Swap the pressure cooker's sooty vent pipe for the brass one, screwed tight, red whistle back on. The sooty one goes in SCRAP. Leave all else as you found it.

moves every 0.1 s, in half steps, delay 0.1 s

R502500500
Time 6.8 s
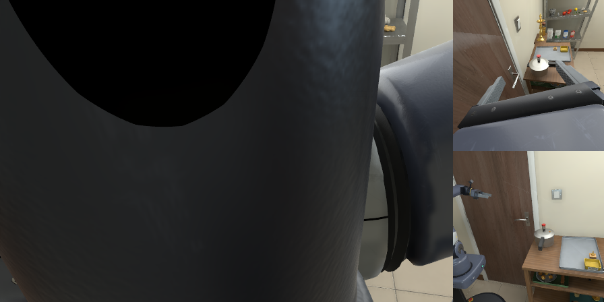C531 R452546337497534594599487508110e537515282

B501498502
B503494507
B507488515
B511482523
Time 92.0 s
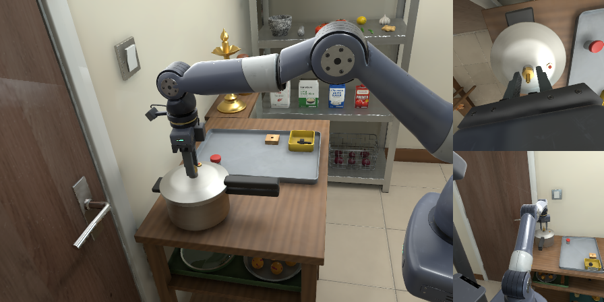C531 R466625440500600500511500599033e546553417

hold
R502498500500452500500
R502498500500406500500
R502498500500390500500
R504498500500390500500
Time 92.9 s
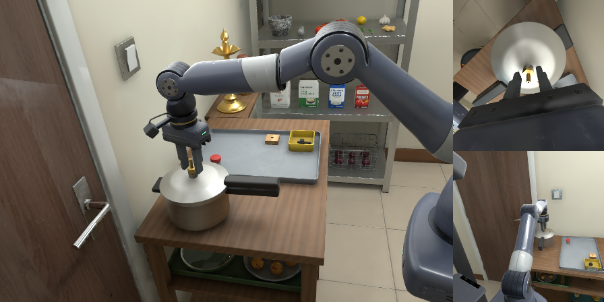C531 R466625440500600500408500539033e546553417

R502498500500388500500
R502498500500388500500
R504498500500390500500
R504498500500390500500
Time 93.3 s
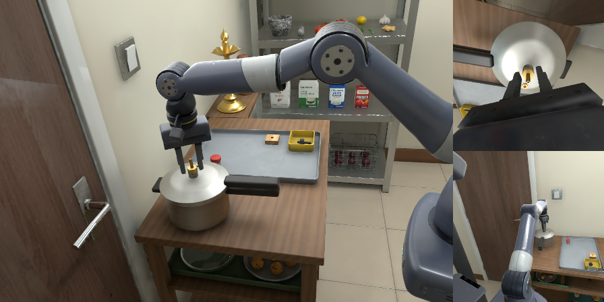C531 R466625440500600500410500457033e546553417

R502498500500390500500
R502500502500390500500
R502500502500398500500
R504498500500404500500
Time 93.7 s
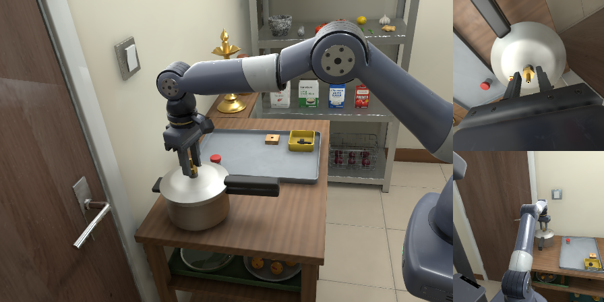C531 R466625440500600500460500408033e546553417

R504498500500408500500
R502498500500408500500
R502498500500410500500
R502498500500412500500
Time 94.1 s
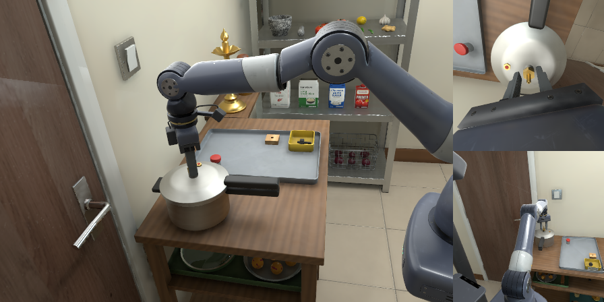C531 R466625440500600500537500407033e546553418

R502498500500422500500
R502498502500436500466
R504498502500460500500
hold
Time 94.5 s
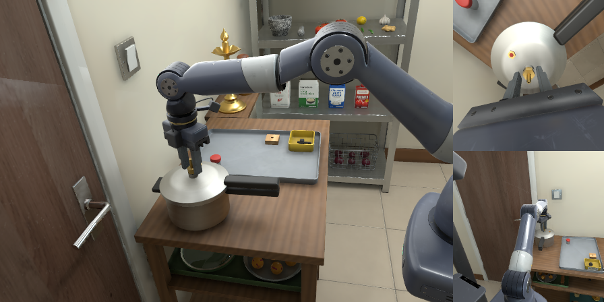C531 R466625440500600500579500439028e546553418

R502498500500498500500
hold
hold
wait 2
R502498500500548500500
